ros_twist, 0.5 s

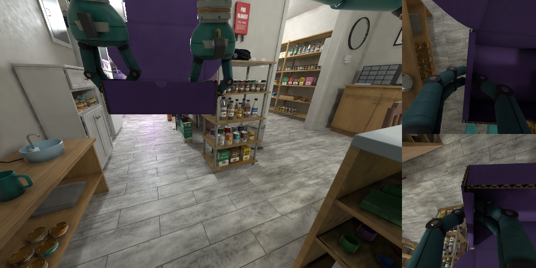R 536 -103 207, 31 -7 -95, 7 100 -5, 4, tips 0 -7 144, 12 15 144, -12 14 145. L 546 110 226, 32 0 -95, -4 -100 -2, 3, tips 0 9 144, 12 -10 146, -12 -11 146. Base. Camera 193 -16 250, 91 -16 -38, -17 -98 0

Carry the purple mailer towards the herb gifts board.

right_twist: {linear: {x: 0.000, y: 0.000, z: 0.000}, angular: {x: 0.00, y: 0.00, z: 0.00}}
right_gripper: {position: 0.000}
right_thumb: {thumb_x: 0.000, thumb_y: 0.000, thumb_z: 0.000}
right_index: {index_x: 0.000, index_y: 0.000, index_z: 0.000}
right_middle: {middle_x: 0.000, middle_y: 0.000, middle_z: 0.000}
left_twist: {linear: {x: 0.000, y: 0.000, z: 0.000}, angular: {x: 0.00, y: 0.00, z: 0.00}}
left_gripper: {position: 0.000}
left_thumb: {thumb_x: 0.000, thumb_y: 0.000, thumb_z: 0.000}
left_index: {index_x: 0.000, index_y: 0.000, index_z: 0.000}
left_middle: {middle_x: 0.000, middle_y: 0.000, middle_z: 0.000}
cmd_vel: {linear: {x: 0.069, y: 0.034}, angular: {z: -0.278}}
